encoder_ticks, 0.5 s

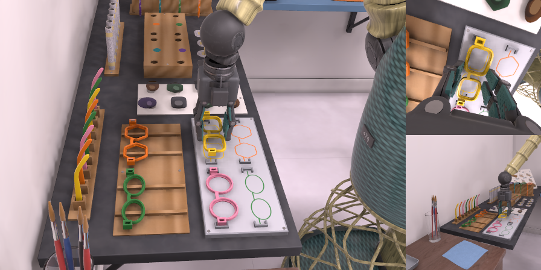R joints 159 2 27 122 -17 -41 129, 563 -17 46, 0 0 -100, -100 1 0, 49. Torso joints 422. Camera 695 738 640, -11 -77 -63, -99 9 6
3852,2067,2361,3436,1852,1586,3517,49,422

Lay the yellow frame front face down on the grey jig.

3838,2060,2356,3440,1848,1605,3510,44,422
